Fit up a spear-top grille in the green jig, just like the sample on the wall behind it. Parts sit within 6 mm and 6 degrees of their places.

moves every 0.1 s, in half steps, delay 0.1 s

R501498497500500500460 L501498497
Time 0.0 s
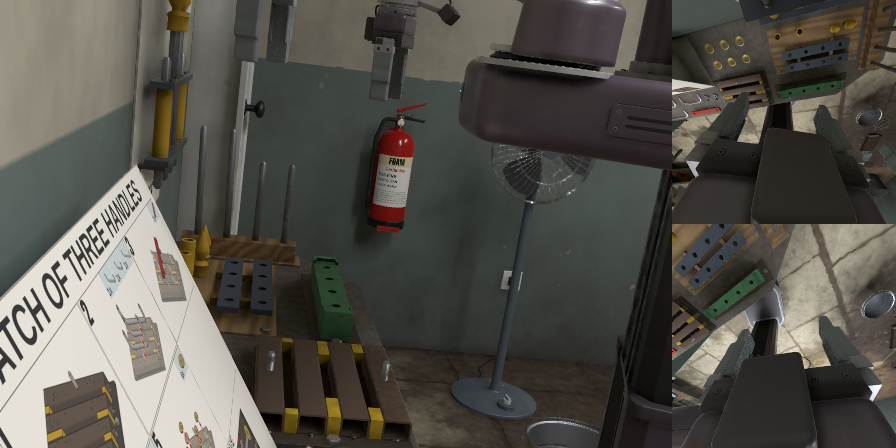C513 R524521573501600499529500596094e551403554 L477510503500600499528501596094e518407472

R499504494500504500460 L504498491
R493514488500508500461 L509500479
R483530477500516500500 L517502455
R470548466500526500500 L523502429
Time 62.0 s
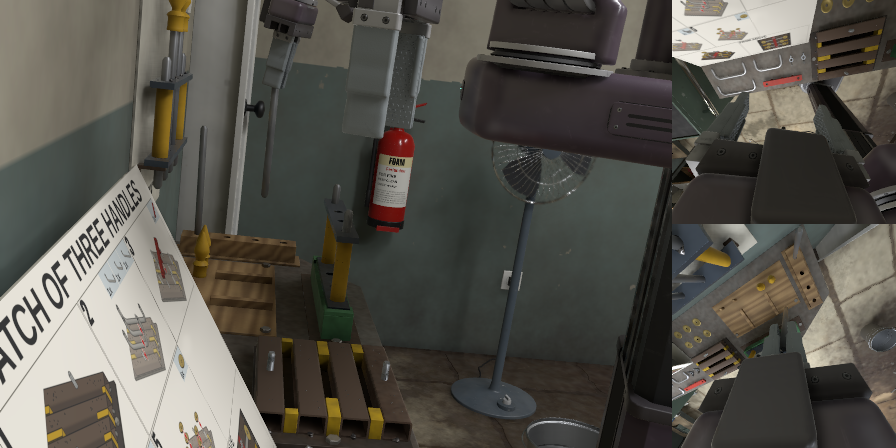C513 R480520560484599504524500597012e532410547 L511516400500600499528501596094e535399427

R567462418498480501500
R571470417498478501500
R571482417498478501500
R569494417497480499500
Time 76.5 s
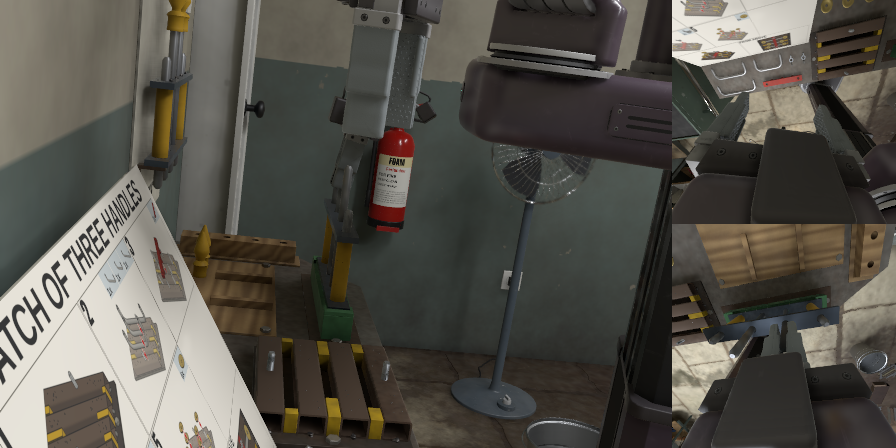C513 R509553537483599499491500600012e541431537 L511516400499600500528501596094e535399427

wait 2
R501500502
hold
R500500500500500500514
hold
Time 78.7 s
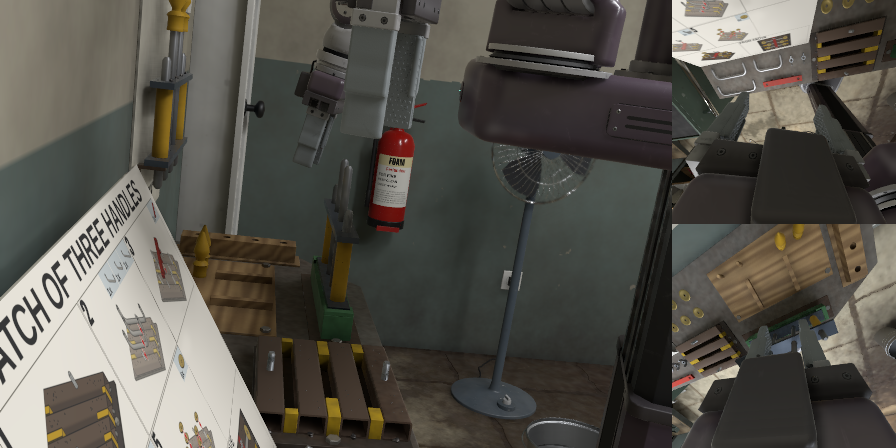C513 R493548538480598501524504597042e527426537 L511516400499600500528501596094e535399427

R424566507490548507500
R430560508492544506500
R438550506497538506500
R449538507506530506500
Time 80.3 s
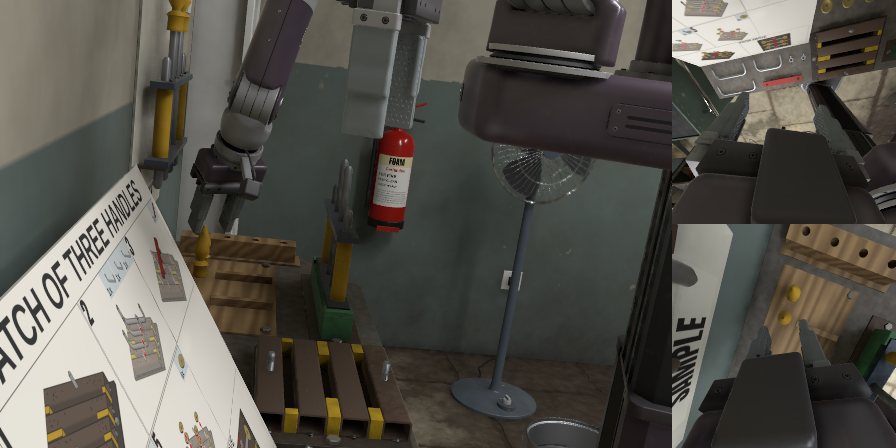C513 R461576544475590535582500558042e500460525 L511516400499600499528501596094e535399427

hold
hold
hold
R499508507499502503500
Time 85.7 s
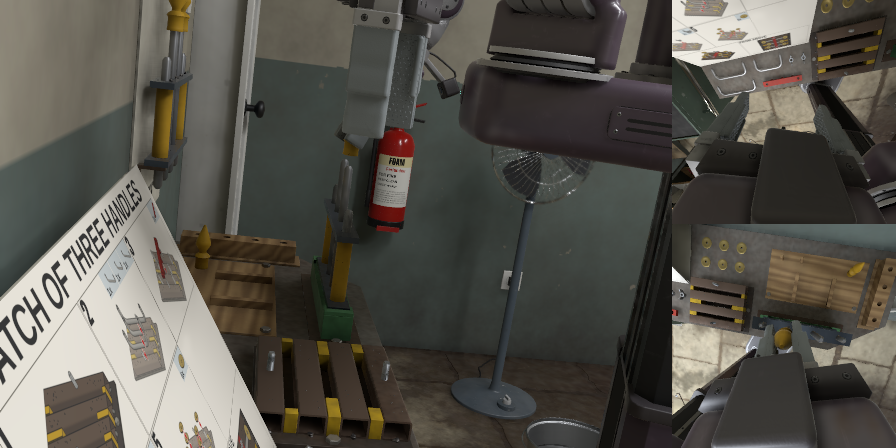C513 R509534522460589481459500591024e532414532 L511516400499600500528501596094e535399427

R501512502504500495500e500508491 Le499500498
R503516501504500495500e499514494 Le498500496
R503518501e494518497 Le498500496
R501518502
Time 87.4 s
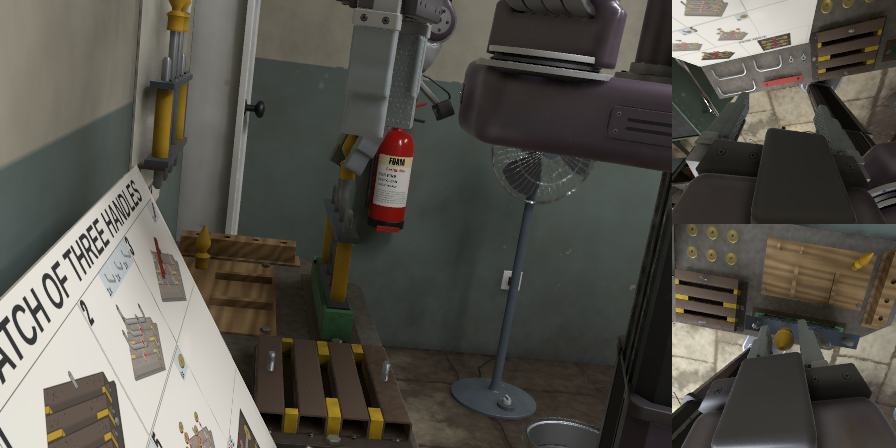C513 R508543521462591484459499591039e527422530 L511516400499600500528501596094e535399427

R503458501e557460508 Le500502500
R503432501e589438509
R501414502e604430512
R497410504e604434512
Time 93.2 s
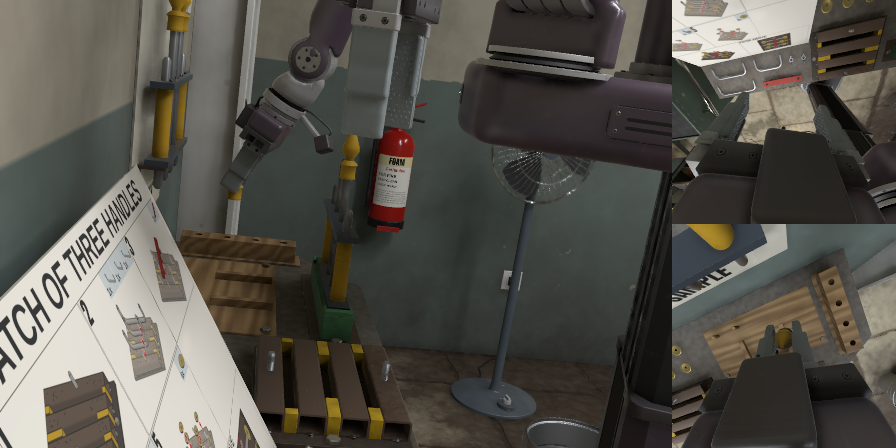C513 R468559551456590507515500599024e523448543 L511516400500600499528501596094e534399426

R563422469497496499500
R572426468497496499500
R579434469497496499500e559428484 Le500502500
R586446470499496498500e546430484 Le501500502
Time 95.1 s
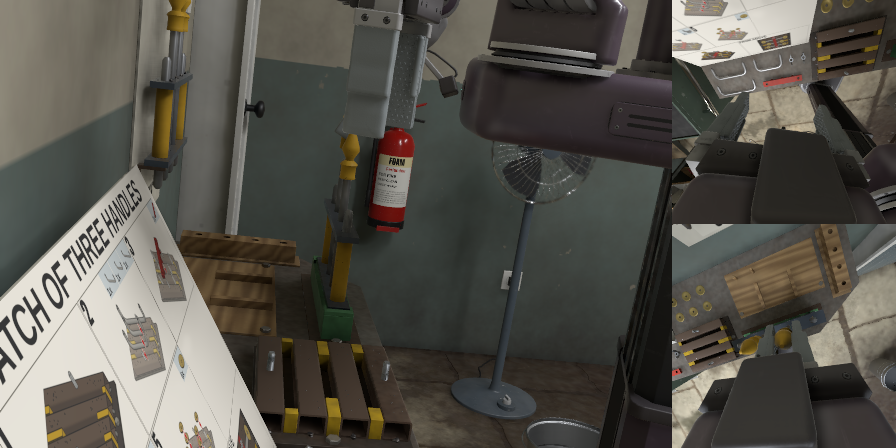C513 R508534537457590504509500600024e545414535 L511516400499600500528501596094e534399426

R499514503500500496500
R498518501
R500518500
R503520501
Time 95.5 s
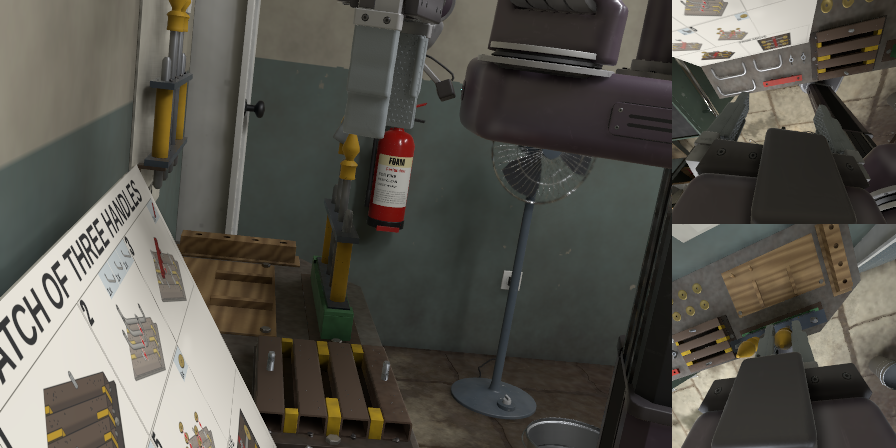C513 R507537537459591504509500600024e542417535 L511516400499600500528501596094e534399426

R503520501
R503520501
R503518501
R501512502
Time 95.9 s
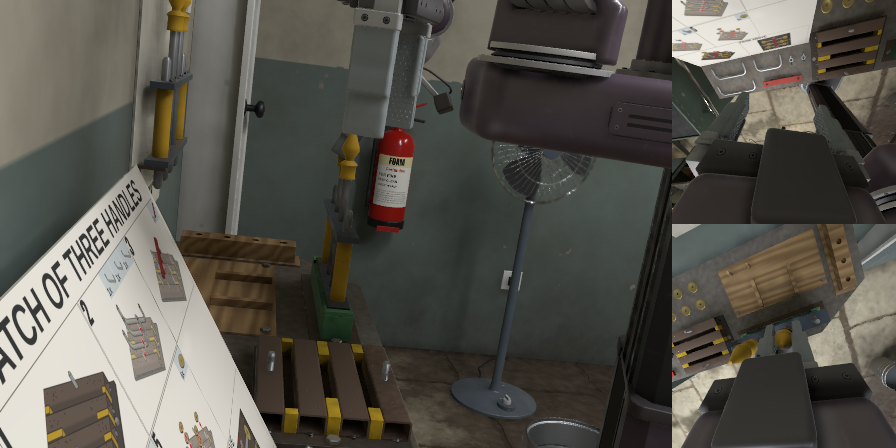C513 R507541537459591504509500600024e539420535 L511516400499600500528501596094e534399426

hold
R504504503
hold
hold
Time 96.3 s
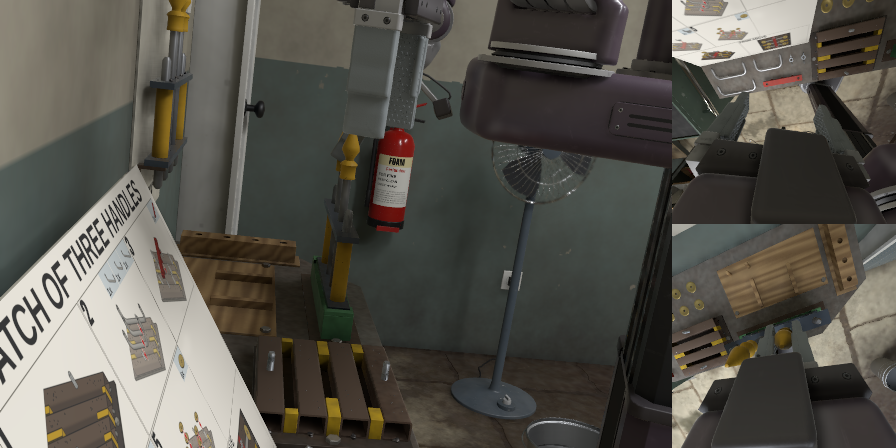C513 R507543537458591504509500600024e538422535 L511516400499600500528501596094e534399426

R501502502
R501500502500500500500
hold
R501500502500500500516
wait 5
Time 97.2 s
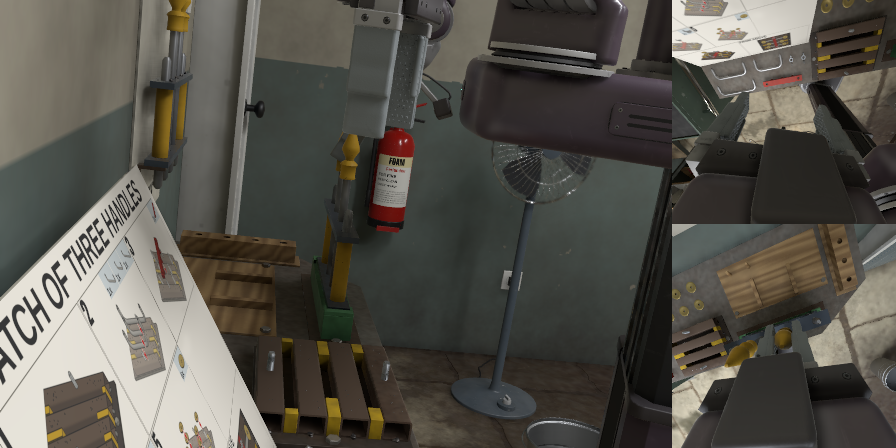C513 R507543537458591504509500600024e538422535 L511516400499600500528501596094e534399426

hold
hold
R501496502
R501486502
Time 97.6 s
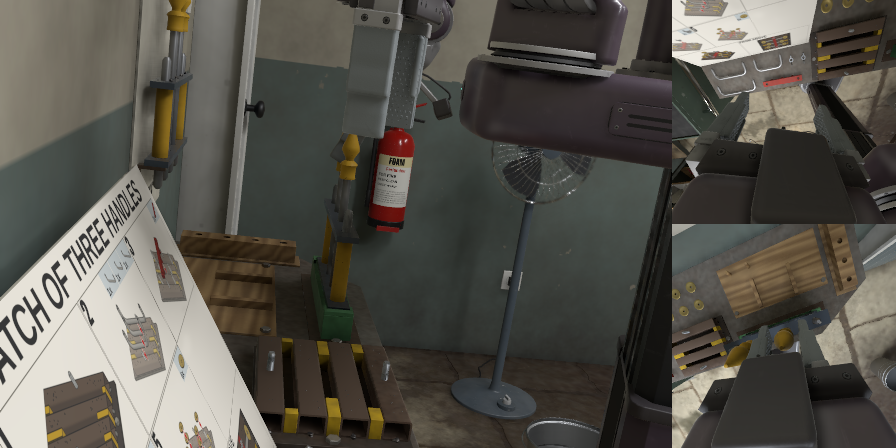C513 R507543537458591504509500600040e538422535 L511516400499600500528501596094e534399426

R501472502
R503446501
R501422502
R500414504498500501500
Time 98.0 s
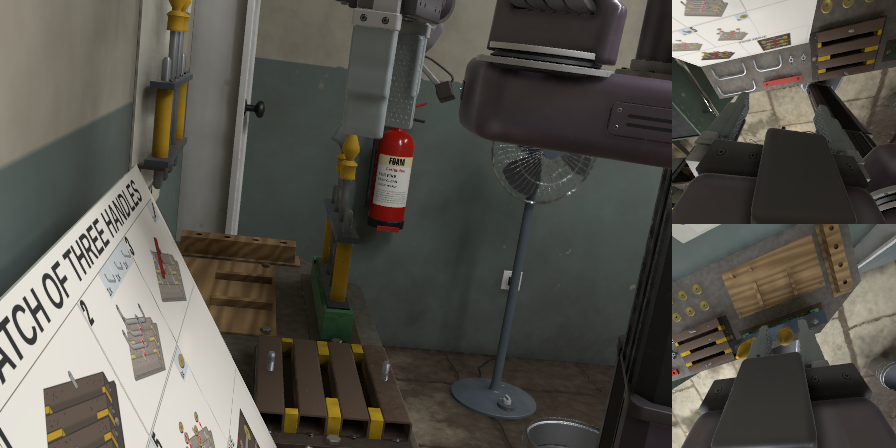C513 R507534537458591504509500600040e543416535 L511516400499600500528501596094e534399426

R497418511498500501531e570442508 Le501500502
R489442531502500499500e543462513 Le502500504
R481468553504500498500e509480518 Le502500504
R473486576508502498500e482492526 Le502500504
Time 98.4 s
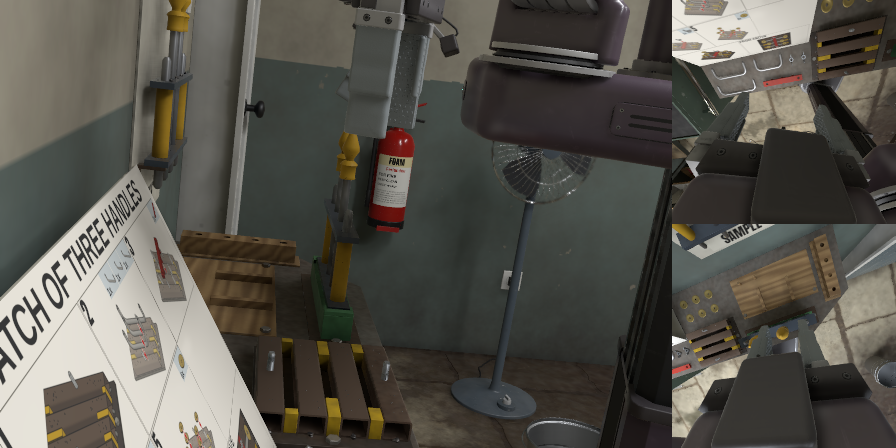C513 R506520541458590504509500600040e557405537 L512516400499600500528501596094e534399426

R468496588511504499500
R472500579506502499500
R481500562498500501500
R487498548494500501500
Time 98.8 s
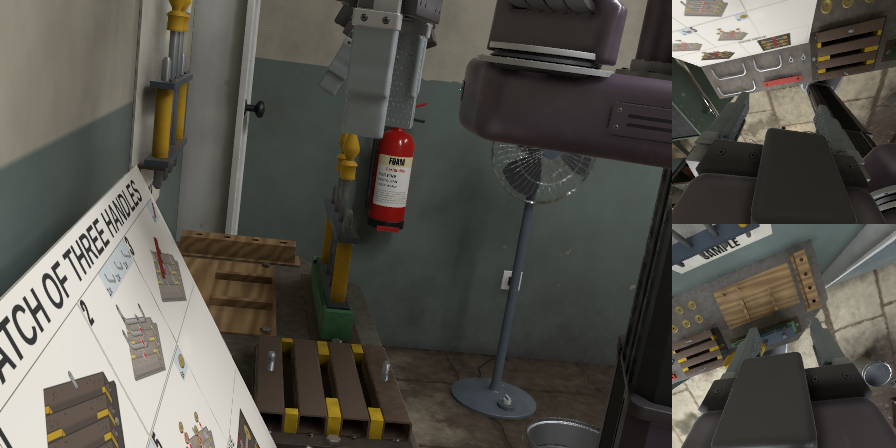C513 R500519556459591508510495599071e552404543 L511516400499600500528501596094e535399426

R487498539494500501500
R491500530496500502500
R496498518e501506511
R499498507e505504502
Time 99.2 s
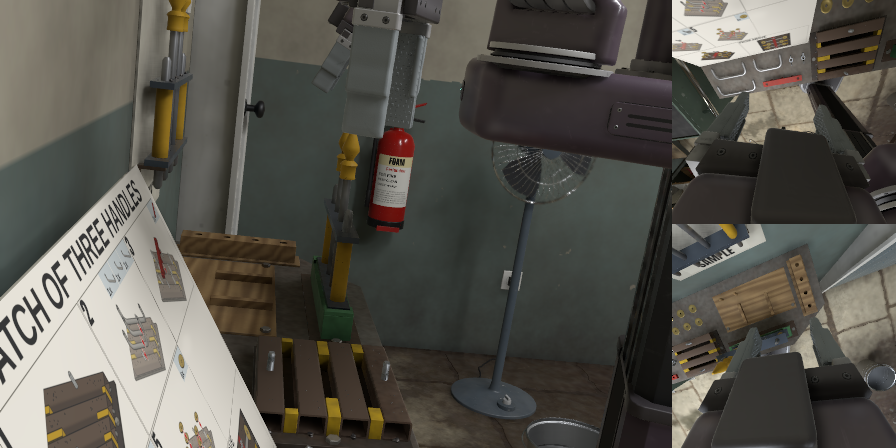C513 R497519564458591504509500600071e547403550 L511516400499600500528501596094e535399426

R501498502500500500500e503502501
hold
R501498502
hold
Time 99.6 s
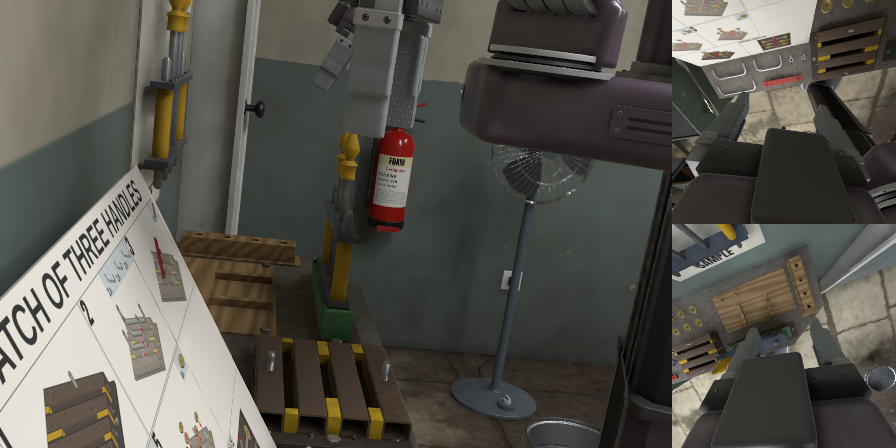C513 R497519564458591504509500600071e547404550 L511516400499600499528501596094e535399427

hold
hold
hold
hold
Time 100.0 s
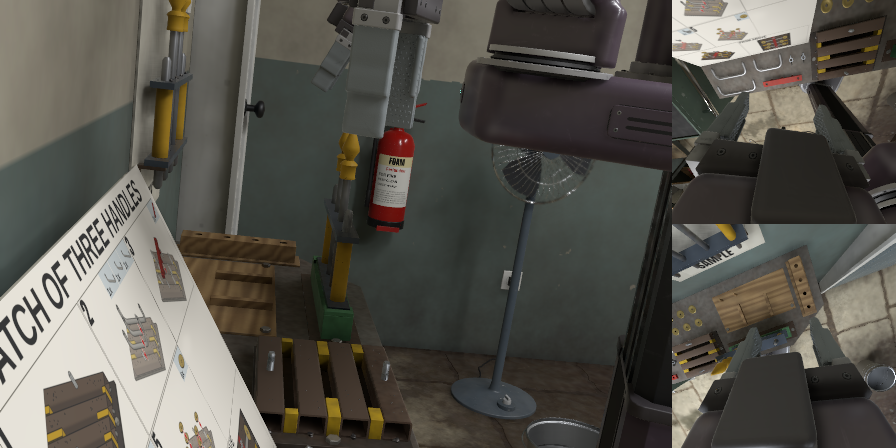C513 R497519564458591504509500600071e547404550 L511516400499600499528501596094e535399427

hold
hold
hold
hold
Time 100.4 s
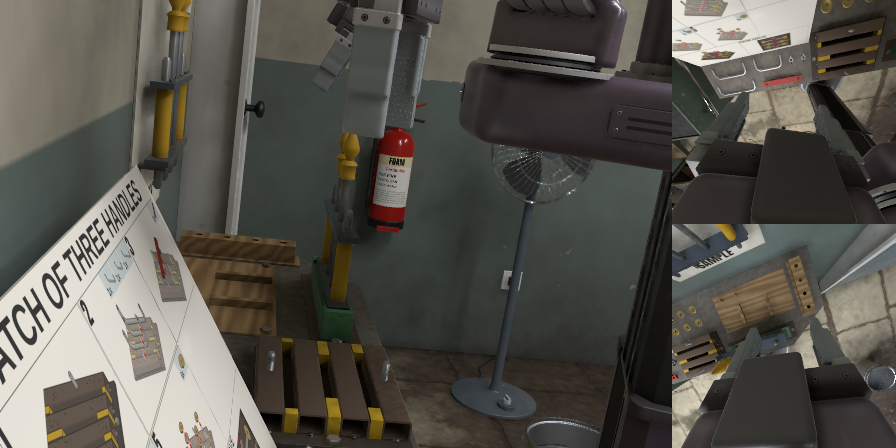C513 R497519564458591504509499600071e547404550 L511516400499600499528501596094e535399427

done
